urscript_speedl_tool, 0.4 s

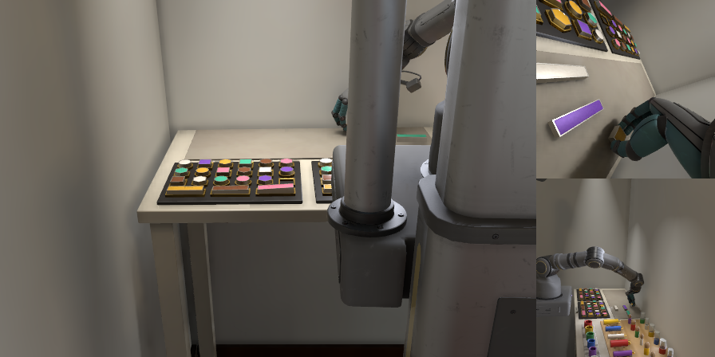R 176 406 1160, -5 97 24, -98 0 -19, 19, tips 12 23 104, 17 54 106, 3 55 105. Base. Camera 430, -1 42 91, 100 2 0

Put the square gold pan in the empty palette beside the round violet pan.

speedl(in_tool([0.038, 0.047, -0.068, 0.11, 0.00, 0.41]), a=5)
rq_move(243)
set_thumb([0.000, 0.000, 0.000])
set_index([0.000, 0.000, 0.000])
set_middle([0.002, -0.004, -0.002])
set_base([0.000, 0.000, 0.000])
